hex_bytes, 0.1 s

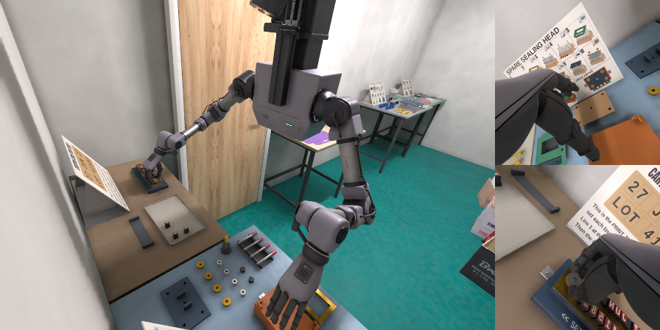R -430 735 1028, 1 100 0, -61 1 -79, 18, tips 12 28 124, 22 63 125, 5 60 125, -11 40 61, -27 38 55. L 148 596 344, 0 100 0, 69 0 73, 96, tips 15 12 123, 26 -105 124, 5 -106 125, -16 -106 122, -40 -102 103. Base. Camera 795, 4 51 86, 100 -8 0

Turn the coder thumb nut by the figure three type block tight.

8008008007E48019F6F7D80080080080080080080080080080080D7F48008007EA800800800800800800000800800800800800800800800800800800800800800800800800800
